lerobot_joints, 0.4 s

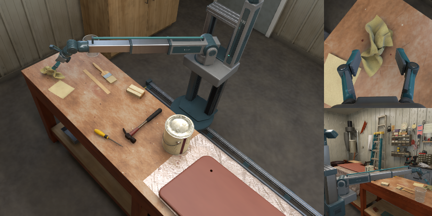R joints 34 94 252 251 -13 -58 -159, 939 -641 976, 39 -49 -78, -78 -62 0, 68. Torso joints 591. Base. Camera 1581 803 2383, -50 -37 -78, -68 72 9
{"j1.pos": 33.5, "j2.pos": 94.4, "j3.pos": 251.5, "j4.pos": 251.5, "j5.pos": -13.0, "j6.pos": -57.9, "j7.pos": -158.7, "grip.pos": 70, "t1.pos": 590.9, "forward.pos": 0.0, "left.pos": 0.0, "turn_left.pos": 0.0}

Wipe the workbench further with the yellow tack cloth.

{"j1.pos": 33.1, "j2.pos": 98.4, "j3.pos": 244.7, "j4.pos": 244.7, "j5.pos": -12.7, "j6.pos": -62.0, "j7.pos": -159.3, "grip.pos": 100, "t1.pos": 590.8, "forward.pos": 0.0, "left.pos": -0.1, "turn_left.pos": 0.0}
